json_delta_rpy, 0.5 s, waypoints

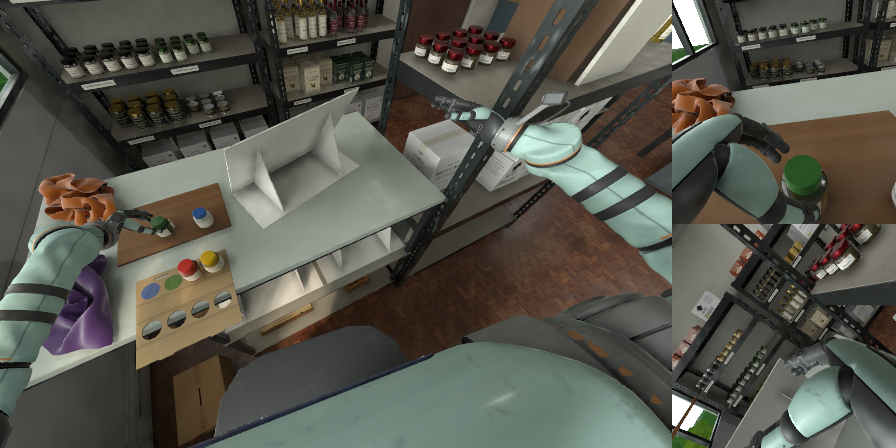R 462 -375 339, 42 90 10, 89 -40 -22, 81, tips 13 -10 103, 18 89 104, 3 90 105. L 585 338 60, 28 -51 -81, -88 -48 1, 54, tips 13 -6 104, 18 -73 105, 3 -72 105. Base. Camera 89 -23 585, 54 -18 -82, -30 -95 1

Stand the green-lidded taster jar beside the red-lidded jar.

{"right": {"position": {"x": -0.7, "y": -0.3, "z": 0.0}, "rotation": {"roll": 0.0, "pitch": -0.1, "yaw": 0.0}}, "left": {"position": {"x": 3.5, "y": -8.2, "z": -20.2}, "rotation": {"roll": -0.1, "pitch": -0.1, "yaw": -0.6}, "grip": 0.47, "thumb": {"thumb_x": 0.0, "thumb_y": -8.3, "thumb_z": 0.0}, "index": {"index_x": 0.0, "index_y": 9.4, "index_z": 0.0}, "middle": {"middle_x": 0.0, "middle_y": 9.3, "middle_z": 0.0}}, "base": {"forward": 0.1, "left": 0.3, "turn_left": 0.0}}
